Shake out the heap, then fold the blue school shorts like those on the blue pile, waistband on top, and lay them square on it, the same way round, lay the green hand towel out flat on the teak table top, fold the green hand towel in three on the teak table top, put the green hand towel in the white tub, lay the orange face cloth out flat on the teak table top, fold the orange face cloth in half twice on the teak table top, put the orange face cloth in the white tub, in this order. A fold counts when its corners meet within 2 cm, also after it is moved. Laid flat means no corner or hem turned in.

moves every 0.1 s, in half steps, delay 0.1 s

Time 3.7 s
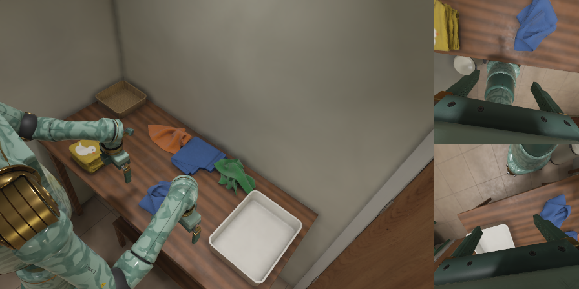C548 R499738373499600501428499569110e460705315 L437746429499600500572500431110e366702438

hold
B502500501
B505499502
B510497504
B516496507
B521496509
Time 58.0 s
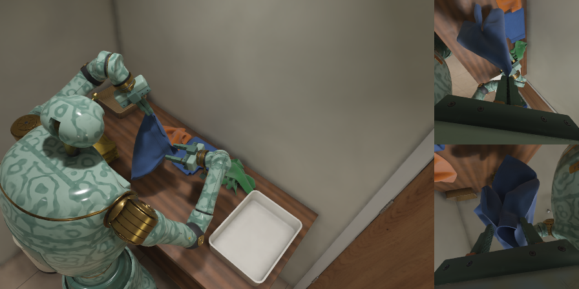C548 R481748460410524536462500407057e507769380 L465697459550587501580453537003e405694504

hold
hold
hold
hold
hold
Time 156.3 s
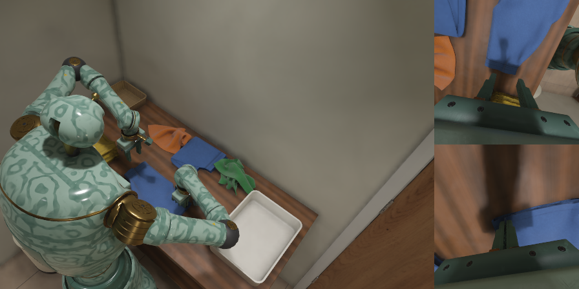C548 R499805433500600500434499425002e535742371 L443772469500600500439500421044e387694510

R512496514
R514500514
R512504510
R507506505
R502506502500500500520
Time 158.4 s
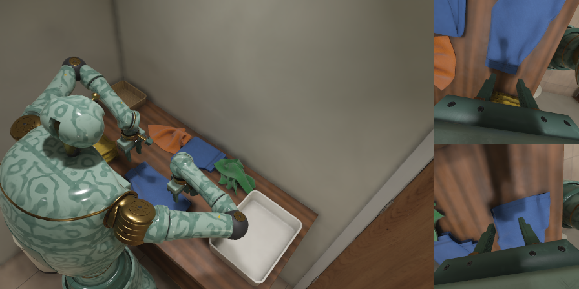C548 R493782428500600501434501425050e541728373 L443772469500600500439500421044e387694510

R481484481
hold
hold
hold
R491498509500508500500 L492496503500504500500
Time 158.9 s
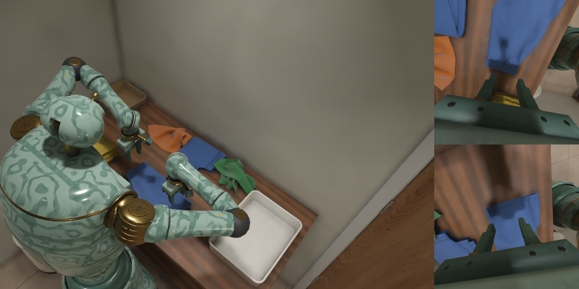C548 R491780425500600500434500425050e541727373 L443772469500600500439500421044e387694510

R483498519500514498500 L485494508500508500503
R477500524500518498500 L481492511500508500500
R478500526500520498500 L479492511500508500503
R476498528500522498500 L478490513500510500500
R474498530500524498497 L476490514502510500500
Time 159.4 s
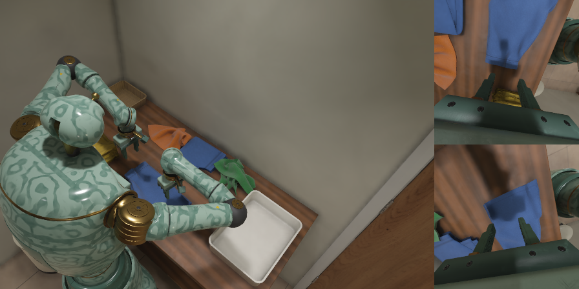C548 R486780432502600499422501437050e538726384 L438771472500600500432500426049e380694511

R471498533500526500500e481502545 L476490514502510500500
R469500535500528500500 L474490516500512500504
R467500537500530498500 L472490516500514500500
R467498537500530498500 L472490516500514500503
R465498538500532498500 L472490516500514500500
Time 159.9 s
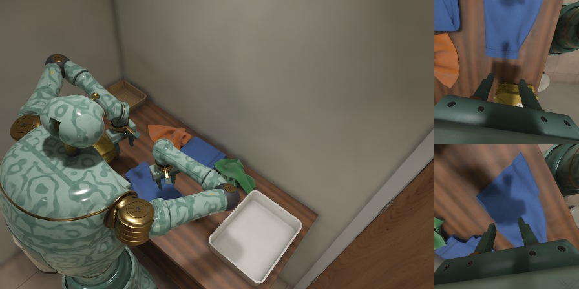C548 R477780442503600497408502460047e532724398 L431768477501600500424501435056e370694512

R465498538500532498500 L472488516500514502500
R463498538502532498500 L470488519500514502500
R463498538502534498500 L470490519500514500505
R461500538500534498500e462494546 L470490517500514500500
R461500538500534498500e458496545 L470490517500514500500
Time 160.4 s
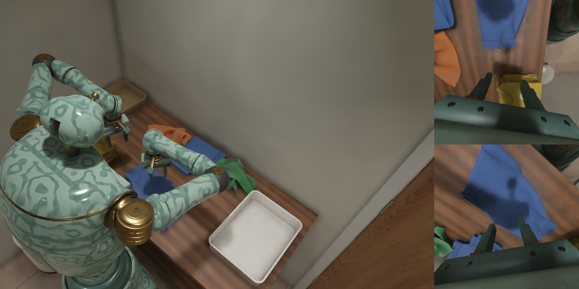C548 R467780453505600496400505491047e523721412 L423765482500600500416500446061e358694510

R463502538501532496500e458492541 L470490517502514500500
R463504538501532496500e454492541 L472490516502516500503
R461510536501534496500e455496537 L472492514500516500500
R463512534501532496500e455498535 L472492516500514502500
R465514534501530496500e454500531 L474490516500514502500
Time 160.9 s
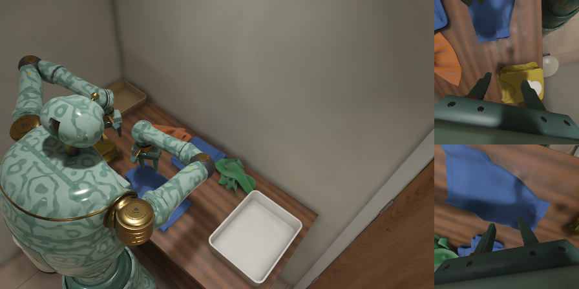C548 R457782463508599494403509523047e510719423 L415763487500600500409500458064e346696507

R467516533501530496500e452504528 L476492514500514500503
R468518531501530496500 L475492512500514500500
R468520527501528496500 L477494511500514500500
R470520527501526496500 L479494511500512500500
R472520527501524496500 L481494511500512500500
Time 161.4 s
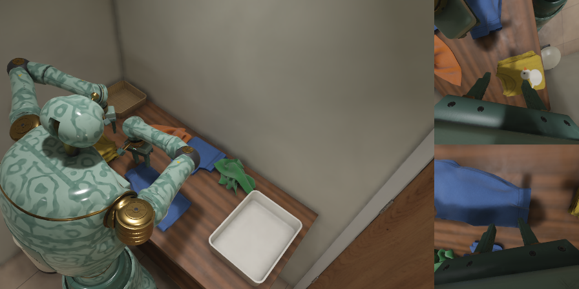C548 R449787472511599491413513548047e497721430 L409761491500600500404500470067e338697504

R475518522502522498500 L481494509502510500500
R477516520502520498500 L483494509502508500503
R478514517502520498500 L485496508500508500500
R482514515502516498500 L487496506500508502500
R489508510502510498500 L492498503500506502500
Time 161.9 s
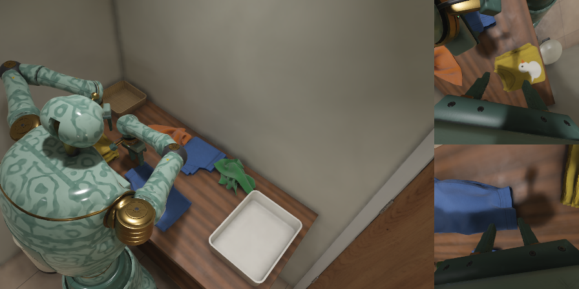C548 R443792477511599490425515564047e487723433 L404760493500600500402500479070e332699501

L498498500500502500500
hold
hold
hold
hold
R494508485
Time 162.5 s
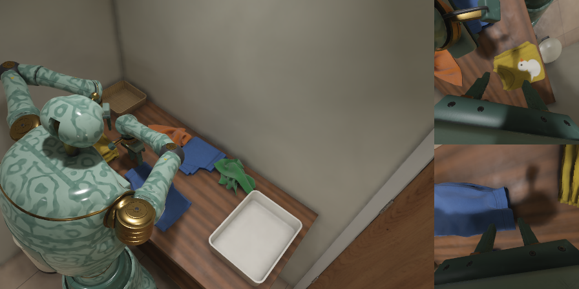C548 R442792478512599490426515565047e486723433 L404760493500600500402500480070e332699501

R485518470
R483526466498500500500
R485534468
R488540475500502500500
R494542487
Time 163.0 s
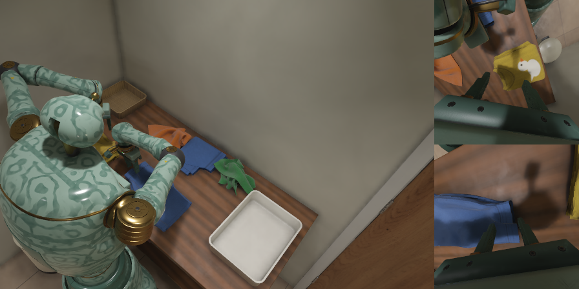C548 R438800470512599489426516566047e486727432 L404760493500600500402500480070e332699501

R497540494
R500534498
R500520498
hold
R500500500
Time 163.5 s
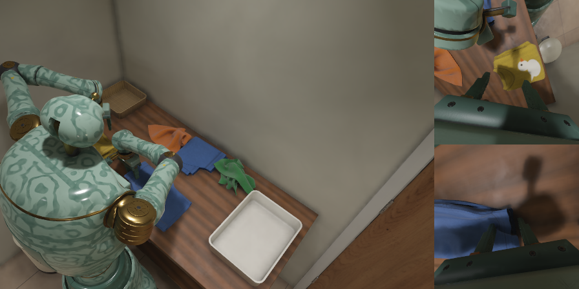C548 R438808470512599489426516566047e485732431 L404760493500600500402500480070e332699501

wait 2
R500500498
R500502498
hold
R500502500
R500502498
R500502498
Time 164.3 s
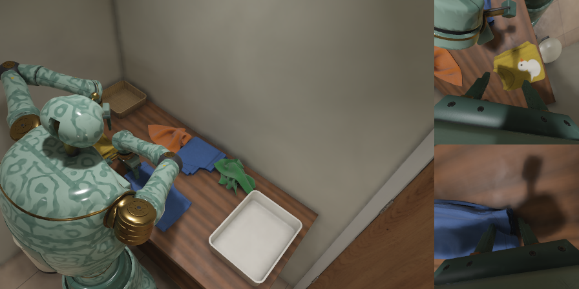C548 R438808470512599489426516566047e484732431 L404760493500600500402500480070e332699501

hold
hold
R500502500500500500492
R500504500500500500486
hold
hold
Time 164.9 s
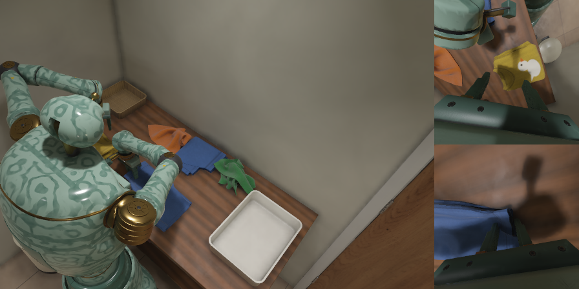C548 R438809470511599490426515566033e484732430 L404760493500600500402500480070e332699501

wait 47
R500502498500500500490
R500502498500500500490
R500502500
R500502500
hold
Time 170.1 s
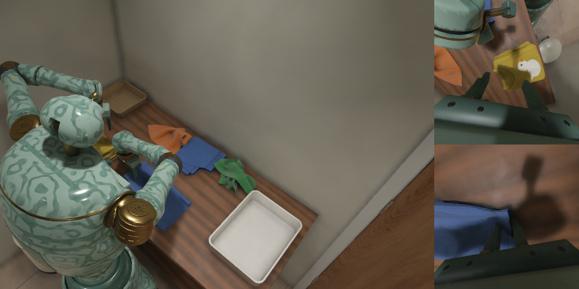C548 R438809469512599489426516566024e484733430 L404760493500600500402500480070e332699501

R500502500500500500493
hold
R500504498
R500504498500500500492
hold
